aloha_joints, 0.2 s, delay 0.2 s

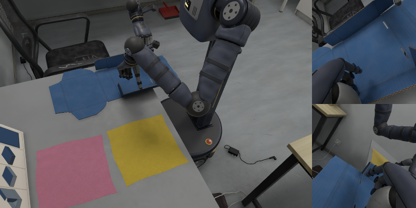R joints 39 71 -76 134 96 -34 -55, 270 -110 890, -1 29 -96, -6 96 29, 72, tips 15 -13 123, 16 106 123, 7 44 74, -10 40 66, -22 39 60. L joints 32 25 -42 116 51 -101 -20, 406 91 888, -6 32 -94, -19 92 33, 71, tips 15 12 123, 15 -104 124, 6 -44 74, -10 -40 66, -22 -39 60. Torso joints 724. Base. Camera 621 798 1633, -27 -58 -77, -93 36 6
[0.556, 0.435, -0.731, 2.016, 0.897, -1.770, -0.356, 0.74, 0.015, 0.012, 0.123, 0.015, -0.104, 0.124, 0.006, -0.044, 0.074, -0.010, -0.040, 0.066, -0.022, -0.039, 0.060, 0.681, 1.232, -1.325, 2.334, 1.679, -0.597, -0.952, 0.75, 0.015, -0.013, 0.123, 0.016, 0.106, 0.123, 0.007, 0.044, 0.074, -0.010, 0.040, 0.066, -0.022, 0.039, 0.060, 0.724, 0.000, 0.000, 0.000]

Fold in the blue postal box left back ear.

[0.547, 0.430, -0.803, 1.964, 0.879, -1.737, -0.462, 0.74, 0.015, 0.012, 0.123, 0.015, -0.106, 0.124, 0.006, -0.044, 0.074, -0.010, -0.040, 0.067, -0.021, -0.039, 0.059, 0.594, 1.204, -1.360, 2.269, 1.690, -0.538, -1.077, 0.76, 0.015, -0.013, 0.123, 0.015, 0.106, 0.123, 0.007, 0.044, 0.073, -0.009, 0.040, 0.066, -0.021, 0.039, 0.060, 0.724, 0.000, 0.000, 0.000]
